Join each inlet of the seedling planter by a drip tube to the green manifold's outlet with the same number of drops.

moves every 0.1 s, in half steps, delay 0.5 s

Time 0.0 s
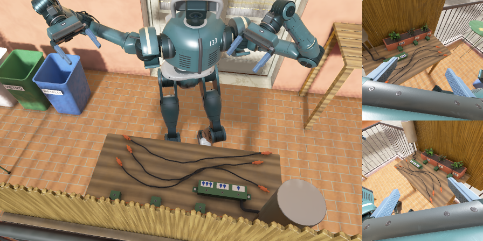C555 R418656425563551441432499427110e389683509 L554659421439557445436505576110e636685460

hold
B504502496
B513507486
B525514473
B537520462
B546525453
B551527447
B552527445
B550526448
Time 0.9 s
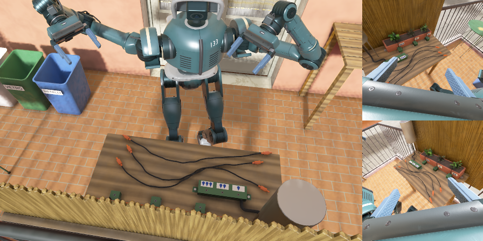C555 R418656425561551439430499429110e391683510 L553659417437557446438505578110e636685456

B544523454
B535519463
B524513474
B511506487
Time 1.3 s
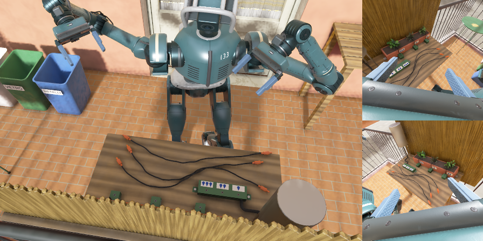C555 R422656422551551431420499440110e406683510 L554659393430557456450505586110e641685423

hold
hold
hold
hold
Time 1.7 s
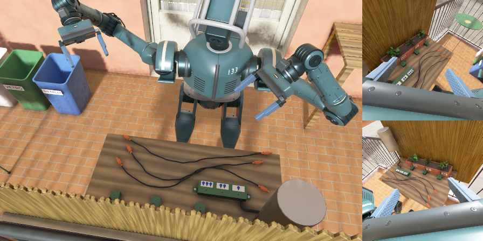C555 R424656418542551425413499451110e421683507 L551659373425557466462505592110e641685388

hold
hold
R500498500 L500498500
R500492500e500492500 L500492500e500492500
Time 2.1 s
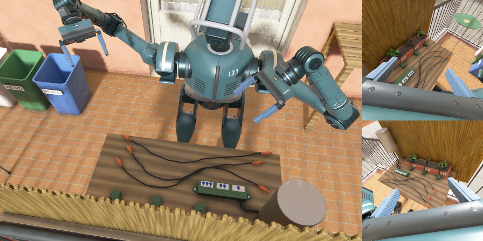C555 R423656419541551424412499452110e423683507 L550659372424557467463505593110e641685383

R500482500e500480500 L500482500e500480500
R500470500e500468500 L500470500e500468500
R500460500e500460500 L500460500e500460500
R500450500e498452497 L500450500e497452500
R500444500e498450494 L500444500e496448498
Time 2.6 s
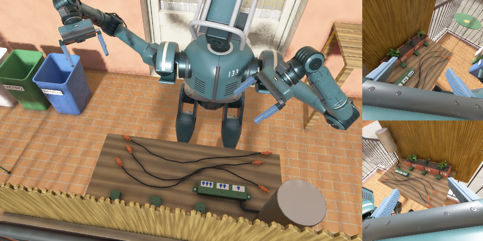C555 R423656418541551424412499452110e423683507 L551658371425557467463505593110e641685383

R500454500e499456498 L500454500e497456500
R500458500e500458500 L500458500e500458500
R500458500e500458500 L500458500e500458500
R500458500e500458500 L500458500e500458500
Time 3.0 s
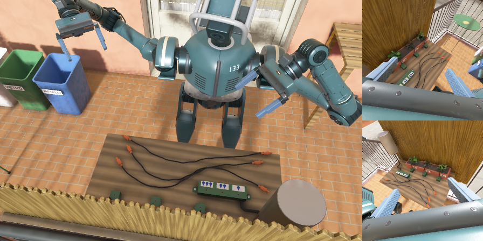C555 R423648418541551424412499452110e423676507 L551651371425557467463505593110e641678383

R500458500e500458500 L500460500e500460500
R500462500e501460502 L500462500e501462502
R500466500e501466502 L500466500e500464500
R500464500e500464500 L500464500e500464500
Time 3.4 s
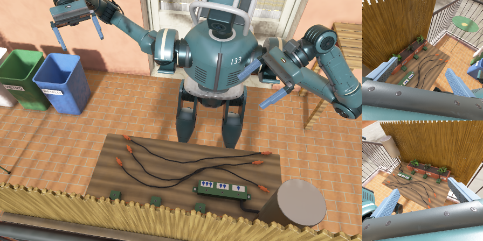C555 R423637418541551424412499452110e422666506 L551640371424557467463505593110e640668383

R500464500e500462500 L498464501e500462500
R500462500e500462500 L500462500e500462500
R500462500e500462500 L500462500e500462500
R500462500e500462500 L500462500e500462500
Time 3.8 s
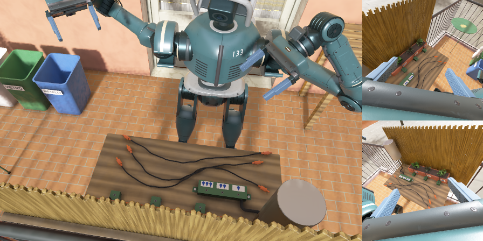C555 R423629418541551424412499452110e422657507 L551631371425557467463505593110e640659383

R500464500e500464500 L500464500e500462500
R500470500e501468504 L500470500e504468502
R500482500e502476506 L500482500e506478501
hold
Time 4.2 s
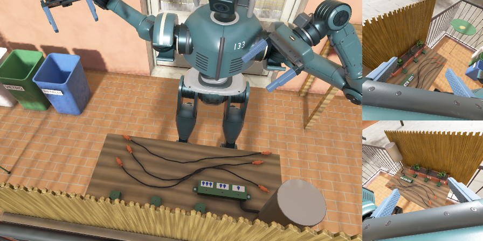C555 R423620418541551424412499452110e422649507 L550623371425557467463505593110e640651383

hold
hold
hold
hold
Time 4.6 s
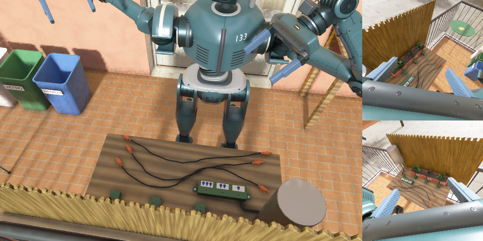C555 R423613418541551424412499452110e422641507 L550616371425557467463505593110e640643383

hold
Le520484518
Le531472530
Le534470535
Le530472533
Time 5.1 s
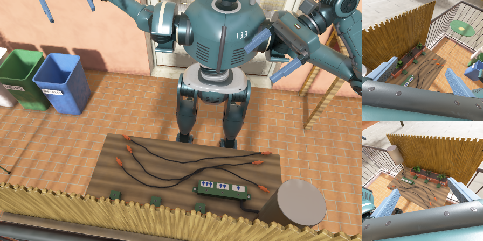C555 R423613418541551424412499452110e423640507 L550616371425557467463505593110e641642383

Le525472532
R499504496499500498460 L502506499503500500460e522480528
R498514480500504493460 L510524490514502502460e524508520
R496530459500506486460 L518548480527504508460e526538513
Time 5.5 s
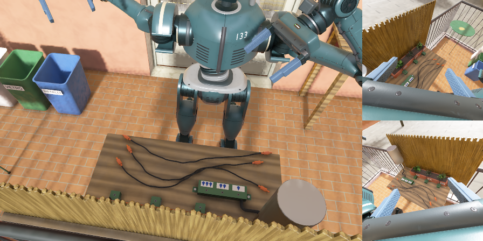C555 R423613418541551424412499452110e422640507 L550616371425557467463505593110e644639386

R492548440501510477460 L524570471540504516460
R491562428501512473460 L527584469549502522462
R492572430499516471467 L525586470550498526500
R495578433501518470500 L519584472548494530500
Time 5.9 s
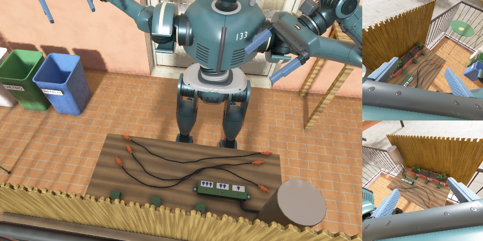C555 R423614418541550424412500452105e422640507 L551617371424557468463503593102e650633393

R496582439501520470500 L510582476546490534500
R497586443501522470500 L503580476542484536500
R496588449502526472500 L496580473540478536500
R495592455502530472500 L491580472538472534500
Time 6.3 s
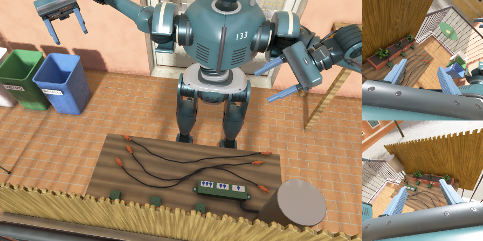C555 R422625404543543421410516459069e421643506 L556633365416553488467469589066e657645397

R497596461504532471500 L489580471536466531500
R498596465505536472500 L488580472533462526500
R497594471504540475500 L489580474530458523500
R496588476504540478500 L493578476529456517500
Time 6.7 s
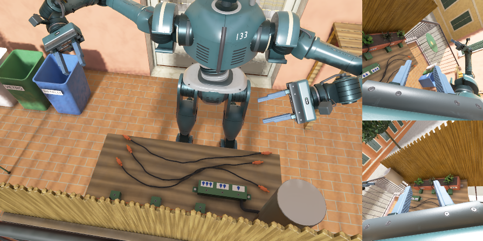C555 R422644390540535415411537473050e421645507 L558651359405532494473433569050e664657407

R495570486506534484500 L497562482524462510500
R494552492506528488500 L499544488518470505500
R494544495505524489500 L500540490515474504500e499470484
R495546493505526489500 L505546489517472503500e491480480
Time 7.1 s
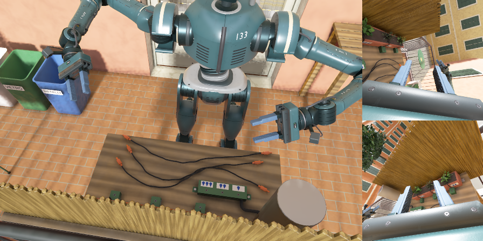C555 R421665382524530408417556496050e422644507 L555668353404514475476412542050e667664414

R497558495508534487500 L507566493525462497500e489486474
R494570499511540485500 L513578494531454493500e480496465
R495576503514544485500 L519584499532452487500e477502460
R497576507517544486500 L525578504533454484500e474504460
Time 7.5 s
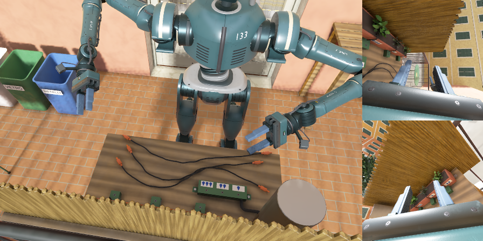C555 R421679379506532405426565517050e420639504 L554681349413513453475405520050e667663413

R501574512518544487500 L532576511532454480500e470508457
R504574517521542488500 L538574515532456475500e465506454
R508574519525542490500 L543570519532456473500
R510574522528542491500 L548566523531458471500
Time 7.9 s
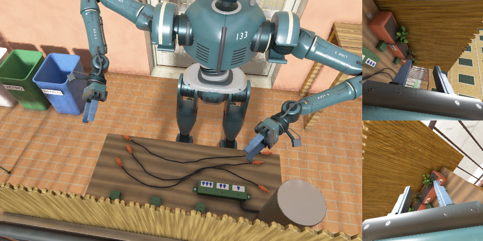C555 R420693378485538409441571539050e416634494 L556696348431526433472404493050e664660408

R513574525530540491500 L553564527530460469500
R516570526531538493500 L556560527530460467500
R518566526532538497500 L555558530529460465500
R518562529533536499500 L553556534529462465500e451512461
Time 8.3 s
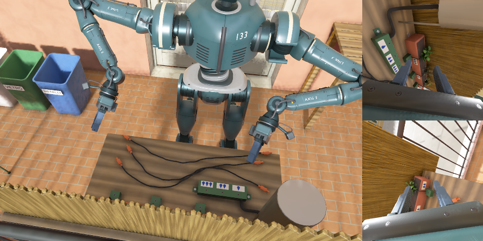C555 R421710380462553424466568565050e409641480 L564712351462552424465415460050e658662398

R519558531534536500500 L552554537529464465500e450510464
R520554532534536503500 L551552542531464464500e451520471
R523552533534536503500 L546550548532462465500e453532479
R525548536534538503500 L541548555530462467500e452532480
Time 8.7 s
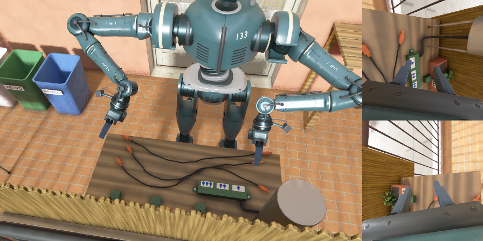C555 R424726386447570452493552585050e406657466 L575726357499574432464437431050e649664390

R529542538533538506500 L537546560530464467500e444518476
R531536537532536507500e530530438 L531540561530464467500e437506473
R531530534527532508500e523496425 L522530560527466469500e438500475
R527520528523528508500e521484429 L515522553522470472500e445504480
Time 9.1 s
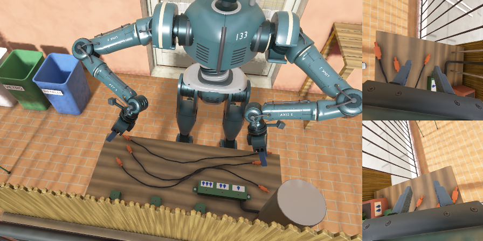C555 R429738392438578488517529594050e409673451 L586738366536582456473464411050e639668382

R522512521516522506500e518488449 L509512540515478480500e460506489
R516506513510514503500e513492466 L504506527509486489500e477504494
R509502506504506502500
L501500502502498499500
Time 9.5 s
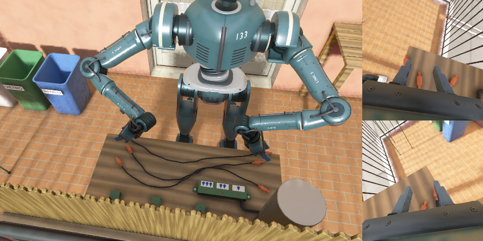C555 R436748401437573524543507590050e416684438 L594747379564576488494490401050e627672377

L500500500
hold
hold
R497522500502500499476e504500492 L504520499500500500476
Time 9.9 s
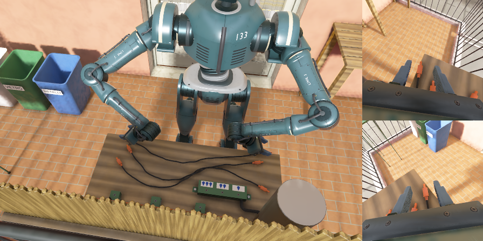C555 R440750404438567540554501584050e420681426 L595750386574567505507500400050e618673374

R496542501e509500484 L510540500
R496548501e512502482 L510546500
R497542500e512502482 L506542501
R499532498e511506488 L503532500
R500520500e507504493 L500520500501498502500
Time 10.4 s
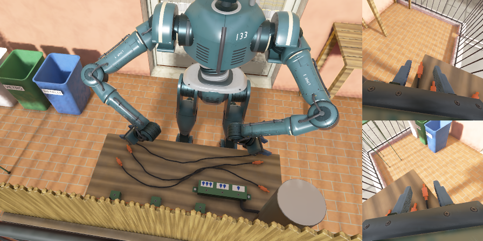C555 R440750404438567540555501584050e420681425 L595750386574567506508500400050e617673374

R501510502e502502499 L499508498
L500502500
hold
R500500500500500500474 L500502500500500500474
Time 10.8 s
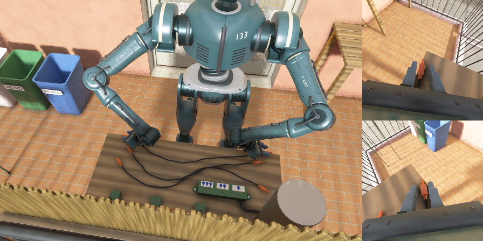C555 R439759404438567541554500584026e422682422 L597759386574567506508500400026e616678375

hold
hold
hold
hold
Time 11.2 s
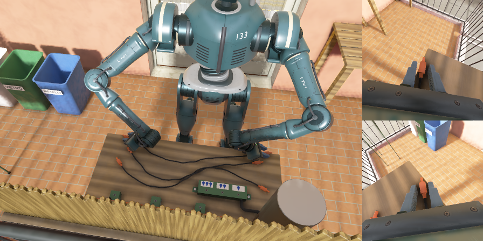C555 R439762404438567540554500584026e423683421 L597762386574567507509500400026e616680375

hold
hold
hold
R503476498496498501500 L498482501496502501500
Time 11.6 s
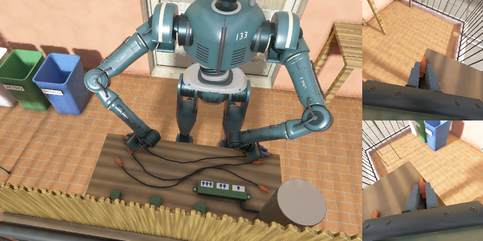C555 R439762404438567540554500584013e423683421 L597762386574567506509500400014e616680375

R510450490489496505500e491472494 L494462499488502501500
R526436474476494512500e501454470 L484444491472504502500
R543434460464492515500e518448449 L472438485462506505500
R557444448456490514500e531450437 L460442477455506509500e474466484
R564458441451490510500e541464437 L451452471451506514500e457460481
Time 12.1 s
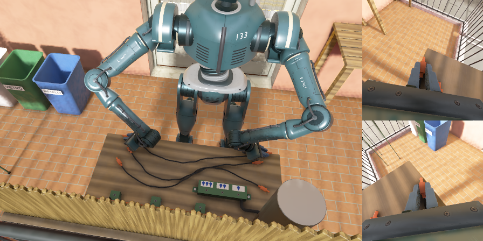C555 R439762404438567540554500584013e423683421 L597761386574567506509500400013e616680375

R567468436449488504500e546474443 L445462467451508520500e455464485
R567476436448488499500e546478451 L442470465454508525500e464478491
R570484436448490492500e541488461 L439478465459506531500e477488494
R571486434448490485500 L436484464461506535500e481492497
